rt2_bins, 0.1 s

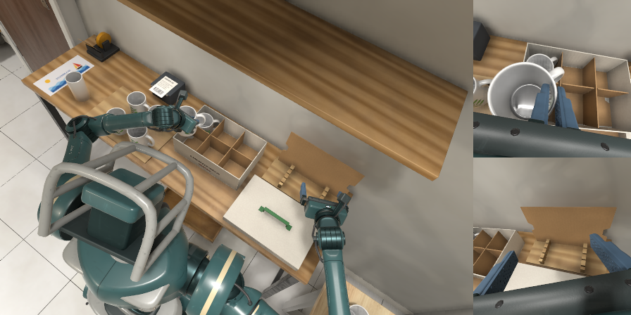R 456 -376 298, 85 22 -47, 25 -97 0, 110. L 533 141 228, 66 -12 -74, -19 -98 0, 10. Base. Camera -58 -225 1149, 49 14 -86, 45 -89 11

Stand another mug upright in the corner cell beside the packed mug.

0 128 128 128 128 128 128 0 128 127 128 128 128 130 255 128 128 128
